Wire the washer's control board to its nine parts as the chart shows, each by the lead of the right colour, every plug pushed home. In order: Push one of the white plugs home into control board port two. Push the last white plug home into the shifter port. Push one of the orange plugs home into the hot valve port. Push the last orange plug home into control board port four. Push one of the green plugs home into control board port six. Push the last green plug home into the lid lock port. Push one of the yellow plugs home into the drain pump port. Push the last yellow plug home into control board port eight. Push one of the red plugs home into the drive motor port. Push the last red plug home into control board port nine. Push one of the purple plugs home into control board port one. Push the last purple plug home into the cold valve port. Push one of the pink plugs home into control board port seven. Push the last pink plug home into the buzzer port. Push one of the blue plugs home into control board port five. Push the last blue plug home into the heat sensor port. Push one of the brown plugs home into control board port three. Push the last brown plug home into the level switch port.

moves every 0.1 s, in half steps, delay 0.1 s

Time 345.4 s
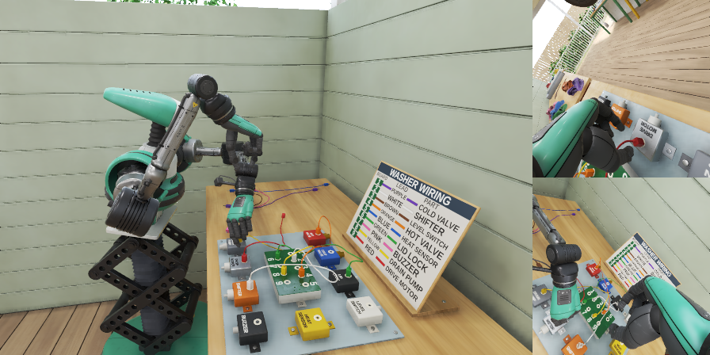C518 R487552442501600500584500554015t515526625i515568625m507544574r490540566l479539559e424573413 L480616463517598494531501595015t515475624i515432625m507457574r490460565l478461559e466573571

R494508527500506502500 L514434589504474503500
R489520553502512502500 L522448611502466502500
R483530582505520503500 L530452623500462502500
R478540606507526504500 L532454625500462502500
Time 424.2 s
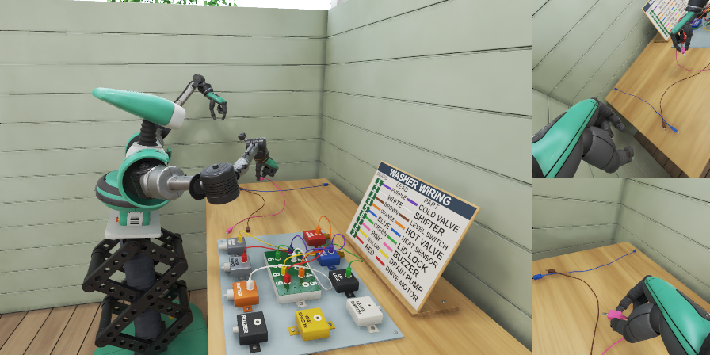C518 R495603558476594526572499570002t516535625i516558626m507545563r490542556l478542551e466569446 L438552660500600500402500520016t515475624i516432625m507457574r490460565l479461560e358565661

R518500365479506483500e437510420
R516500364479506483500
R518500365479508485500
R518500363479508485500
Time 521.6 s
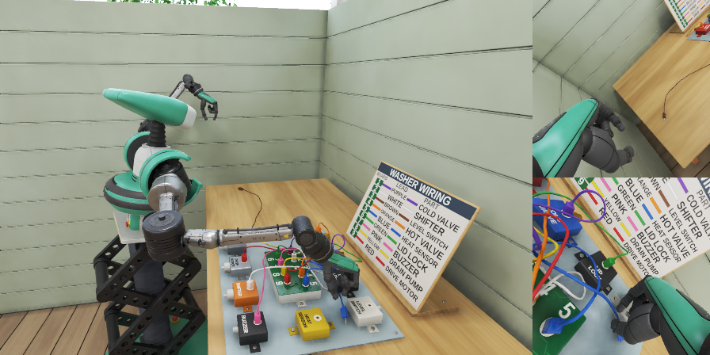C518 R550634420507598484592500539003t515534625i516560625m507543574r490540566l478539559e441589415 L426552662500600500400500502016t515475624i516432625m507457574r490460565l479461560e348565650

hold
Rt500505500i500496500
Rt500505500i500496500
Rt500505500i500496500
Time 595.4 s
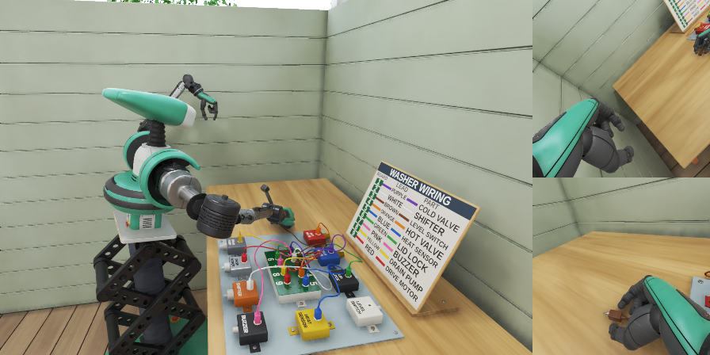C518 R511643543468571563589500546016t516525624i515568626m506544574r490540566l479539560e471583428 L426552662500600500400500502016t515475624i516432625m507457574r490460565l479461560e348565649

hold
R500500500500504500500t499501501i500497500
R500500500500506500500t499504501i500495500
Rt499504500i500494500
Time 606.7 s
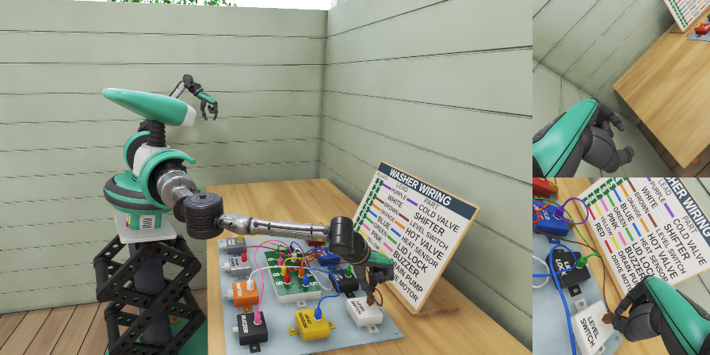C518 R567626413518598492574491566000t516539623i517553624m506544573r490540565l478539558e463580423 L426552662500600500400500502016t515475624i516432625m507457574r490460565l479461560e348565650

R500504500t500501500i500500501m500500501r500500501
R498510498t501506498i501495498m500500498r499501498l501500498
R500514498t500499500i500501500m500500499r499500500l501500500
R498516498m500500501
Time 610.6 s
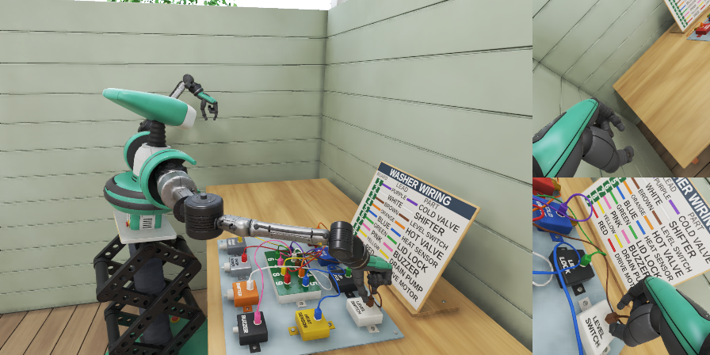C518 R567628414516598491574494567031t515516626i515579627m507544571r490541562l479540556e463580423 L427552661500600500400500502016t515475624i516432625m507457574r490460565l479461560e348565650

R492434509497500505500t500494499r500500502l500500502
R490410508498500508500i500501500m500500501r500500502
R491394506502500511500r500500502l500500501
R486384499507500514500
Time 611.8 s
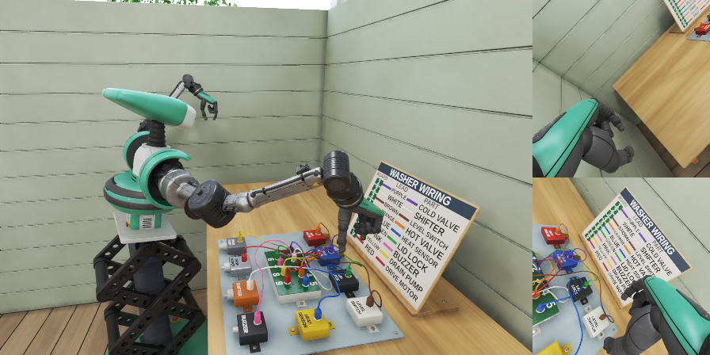C518 R552590411500600500575500566045t515506624i515588625m507544574r490541566l478539560e469574427 L426552662500600500400500502016t515475624i516432625m507457574r490460565l479461560e348565650

hold
R488498498500496500500
R474498497498492498500
R452498494495488495500
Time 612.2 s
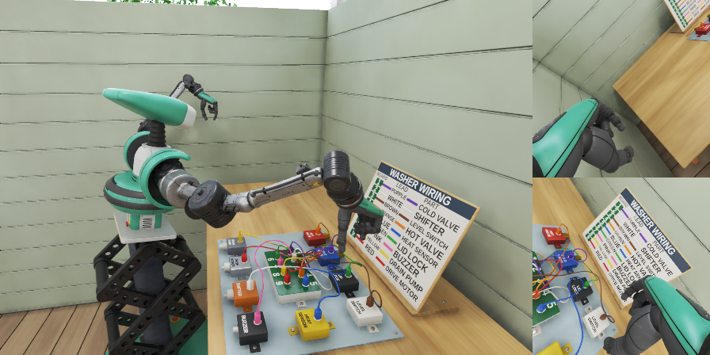C518 R551590411500600500573500568045t515506624i515588625m507544574r490541566l478539560e467575425 L426552662500600500400500502016t515475624i516432625m507457574r490460565l479461560e348565650

R436500495493484493500e435534458
R420500494493480493500
R411500494494478491500
R407500493492478490500
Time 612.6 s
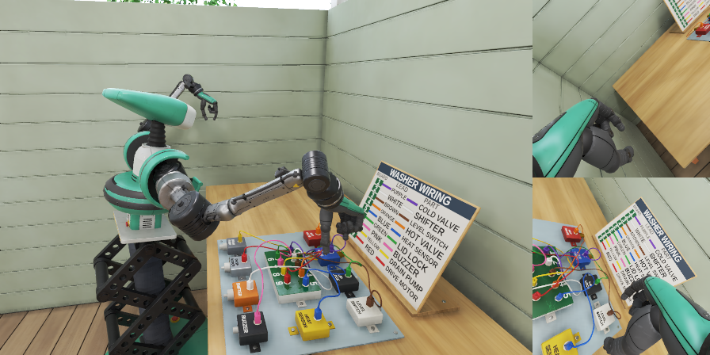C518 R538590409506600495565500576045t515506624i515588625m507544574r490541566l478539560e452582418 L426552662500600500400500502016t515475624i516432625m507457574r490460565l479461560e348565650

R407500493492478488500
R407500493494476489500
R407500493494476489500e425526487
R414500492494478491500e422510490 Le500498500
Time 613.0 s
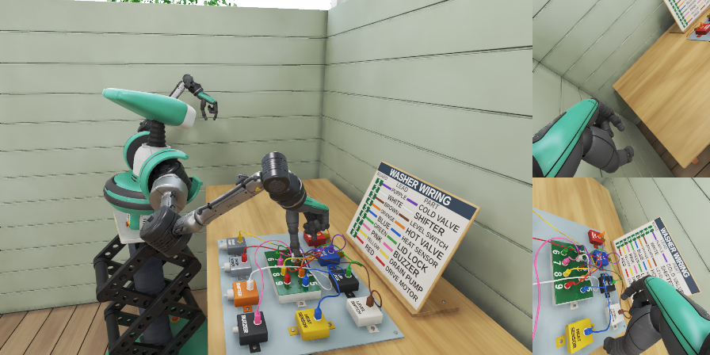C518 R520590408516598491552500585045t515506624i515588625m507544574r490541566l478539560e436588414 L426552662500600500400500502016t515475624i516432625m507457574r490460565l479461560e348565650

R424498493496480491500e422498494
R442498494497486493500e442492496
R462498496499490496500e457492499
R482500498e480494500
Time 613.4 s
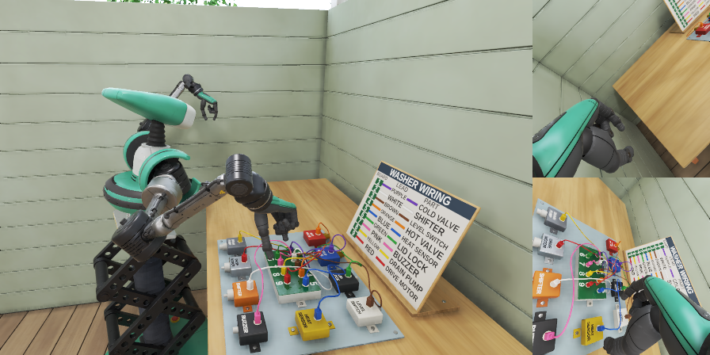C518 R506590406523597490542500591045t515506624i515588625m507544574r490541566l478539560e424588413 L426552662500600500400500502016t515475624i516432625m507457574r490460565l479461560e348565650

Re496496499
hold
hold
hold
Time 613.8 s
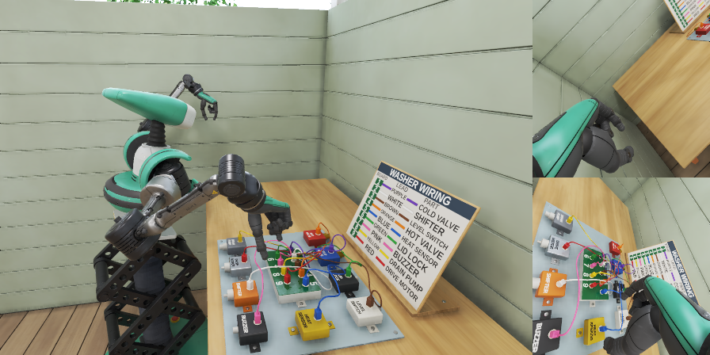C518 R505590406523597490541500591045t515506624i515588625m507544574r490541566l478539560e423587413 L426552662500600500400500502016t515475624i516432625m507457574r490460565l479461560e348565649

hold
hold
hold
hold
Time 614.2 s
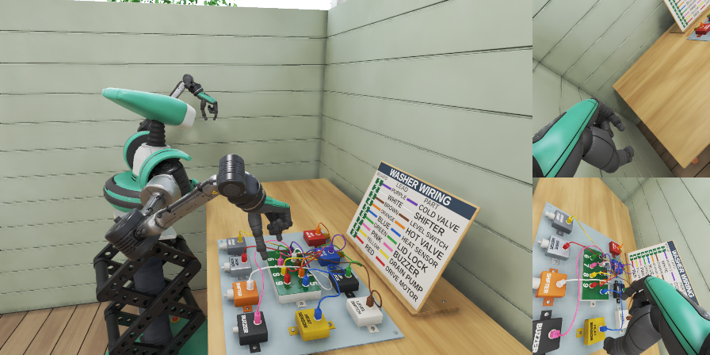C518 R505590406523597490541500591045t515506624i515588625m507544574r490541566l478539560e423587413 L426552662500600500400500502016t515475624i516432625m507457574r490460565l479461560e348565649

hold
hold
hold
hold
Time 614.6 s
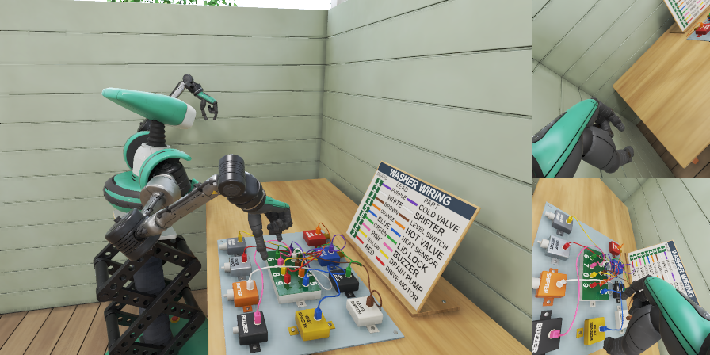C518 R505590406523597490541500591045t515506624i515588625m507544574r490541566l478539560e423587413 L426552662500600500400500502016t515475624i516432625m507457574r490460565l479461560e348565649

done
